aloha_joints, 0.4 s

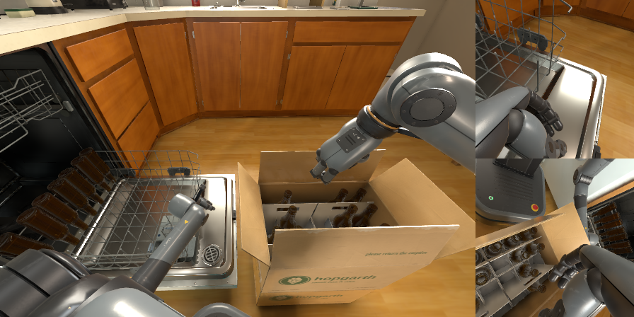R joints 68 53 -41 120 97 -93 -60, 498 -58 684, 49 -11 -86, -58 70 -42, 41, tips 17 18 124, 26 76 125, 6 76 125, -13 40 66. L joints -13 16 -4 101 7 -54 89, 501 336 284, 40 -53 -75, -39 -84 38, 14, tips 17 -32 123, 25 -62 124, 6 -62 125, -13 -40 67. Torso joints 233. Base. Head 24 42. Camera 126 34 994, 68 30 -67, 41 -91 0
[-0.232, 0.271, -0.062, 1.764, 0.124, -0.940, 1.545, 0.14, 0.017, -0.032, 0.123, 0.025, -0.062, 0.124, 0.006, -0.062, 0.125, -0.013, -0.040, 0.067, 1.194, 0.934, -0.713, 2.096, 1.693, -1.624, -1.042, 0.43, 0.017, 0.018, 0.124, 0.026, 0.076, 0.125, 0.006, 0.076, 0.125, -0.013, 0.040, 0.066, 0.233, 0.000, 0.000, 0.000, 0.420, 0.732]

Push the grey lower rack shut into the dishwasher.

[-0.354, 0.215, 0.087, 1.723, -0.006, -0.681, 1.607, 0.14, 0.017, -0.032, 0.124, 0.025, -0.062, 0.124, 0.006, -0.062, 0.124, -0.013, -0.040, 0.067, 1.194, 0.934, -0.713, 2.096, 1.694, -1.625, -1.041, 0.44, 0.017, 0.018, 0.124, 0.026, 0.076, 0.125, 0.006, 0.076, 0.125, -0.013, 0.040, 0.066, 0.232, 0.000, 0.000, 0.000, 0.417, 0.735]
